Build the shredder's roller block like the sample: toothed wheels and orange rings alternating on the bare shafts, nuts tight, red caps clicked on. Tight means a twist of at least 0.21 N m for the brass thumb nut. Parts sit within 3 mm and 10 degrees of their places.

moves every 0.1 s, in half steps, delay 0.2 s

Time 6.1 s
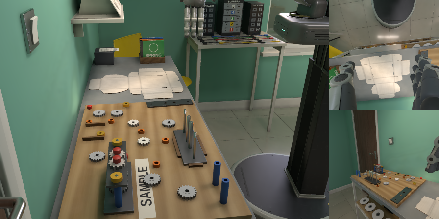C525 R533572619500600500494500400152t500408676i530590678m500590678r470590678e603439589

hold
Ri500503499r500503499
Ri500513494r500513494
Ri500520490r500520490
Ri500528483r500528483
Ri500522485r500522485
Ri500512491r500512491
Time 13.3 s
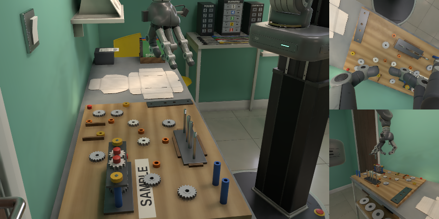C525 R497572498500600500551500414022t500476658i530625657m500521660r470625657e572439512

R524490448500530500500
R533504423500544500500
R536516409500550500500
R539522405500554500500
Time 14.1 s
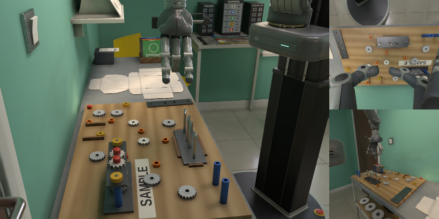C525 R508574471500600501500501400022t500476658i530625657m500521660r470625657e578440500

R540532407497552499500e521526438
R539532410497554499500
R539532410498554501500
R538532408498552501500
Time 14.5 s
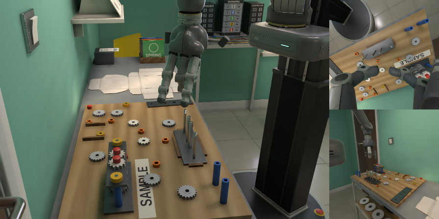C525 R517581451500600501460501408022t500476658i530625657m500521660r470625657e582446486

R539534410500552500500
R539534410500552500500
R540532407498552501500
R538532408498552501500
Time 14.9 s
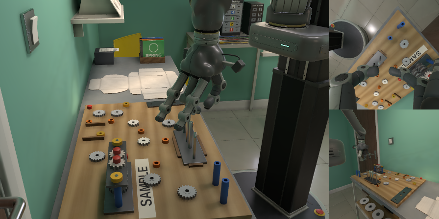C525 R526588430500600501427501432022t500476658i530625657m500521660r470625657e587455472

R537530411498550501500e541554445
R536526416498548501500e539554451
R529518433498538501500e529542466
R519510455498526501500e518526479
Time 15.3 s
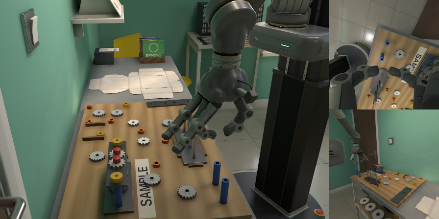C525 R534596410500600501406500466022t500476658i530625657m500521660r470625657e595467459

R509502479497514499500e509512491
R502500495
hold
hold
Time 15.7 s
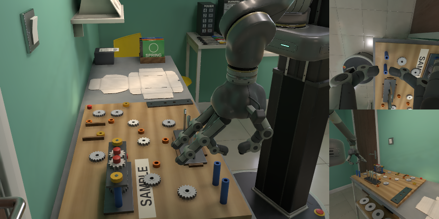C525 R539598399500600501401500488022t500476658i530625657m500521660r470625657e600474453

R498510501
R496526500
R490546499
R488558500
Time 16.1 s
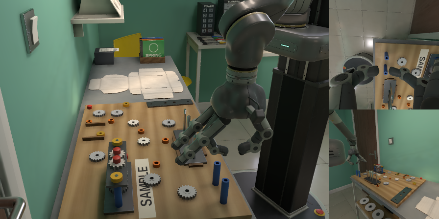C525 R539599399500600500401500488022t500476658i530625657m500521660r470625657e600474453

R490562499
R492558498
R495542498
R500526500
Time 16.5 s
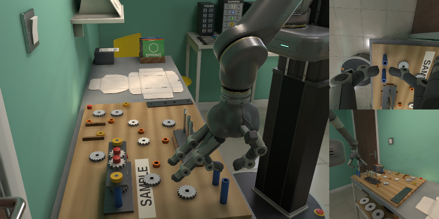C525 R537611399501600500401501487022t500476658i530625657m500521660r470625657e596481449

R501512502
hold
hold
hold
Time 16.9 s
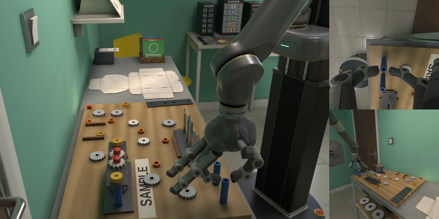C525 R536618399500600500401500487022t500476658i530625657m500521660r470625657e594486447

Rt500505500m500495500
hold
Rt500505500m500495500
Rt500504500m500495500
Rt500503500m500495500
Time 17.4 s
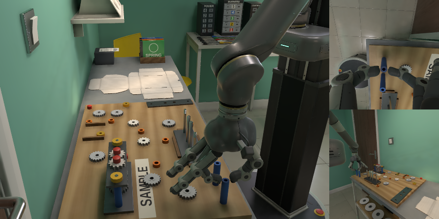C525 R536618399500600500401500487016t500479658i530625657m500518660r470625657e594485447

Rt500499500m500499500
Rt500501498i500498502m500496497r500498502
Ri500495504r500495504
R500500500t500503499i500494505m500495498r500494505
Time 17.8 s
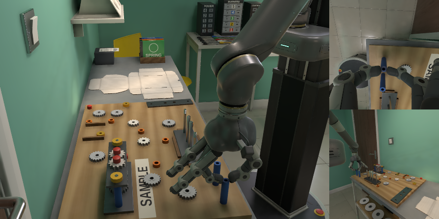C525 R536618399500600500401500487011t500481658i530625657m500515661r470625657e594485447

R500496500i500494505m500495498r500494505
R500486500t500504498i500492506m500494498r500492506
R498472501t500505497i500492506m500493497r500492506
R497454504t500506497i500492505m500492497r500492505
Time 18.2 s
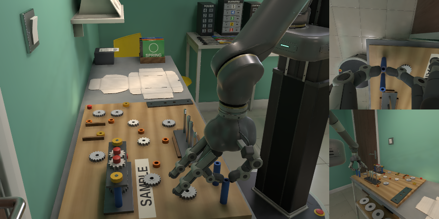C525 R536617399500600500401500487010t500481658i530618663m500514660r470618663e594485447

R497432511i500492505m500491496r500492505
R491426530t500507497i500492505r500492505
R482432554i500492505m500490495r500492505e507444533
R474446574i500492504r500492504
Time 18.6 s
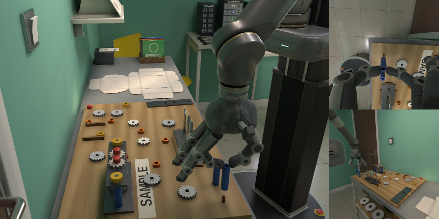C525 R536605400500600500401500487010t500481658i530608669m500514660r470608669e596478451

R473462583
R470474590t500507496i500495502r500495502
R469482593i500495502r500495502
R469488593
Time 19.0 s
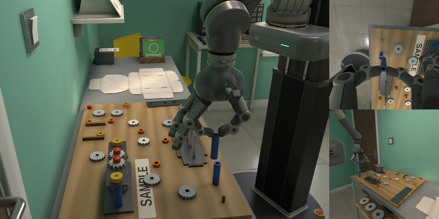C525 R530595417500600499401500488010t500481658i530599674m500514660r470599674e596466459

R472492589
R475496575
R482498554
R490500531
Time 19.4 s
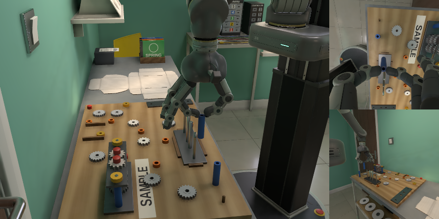C525 R524592437500600499401500487010t500481658i530595676m500514660r470595676e590457468

R495500512
hold
hold
hold
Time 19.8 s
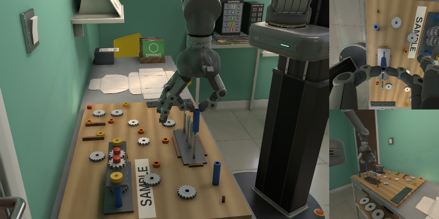C525 R522592443500600500401500487010t500481658i530595676m500514660r470595676e588455471

R500504500501500502500e508506493
R500510500e507508492
R500518500e498508492
R500522500e492510490
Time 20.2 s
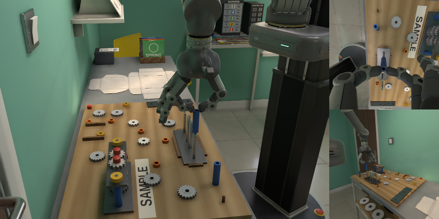C525 R522593443500600500401500487010t500481658i530595676m500514660r470595676e589456470

R501534502498500501500e488516486
R500546500
R500552500
R498552501
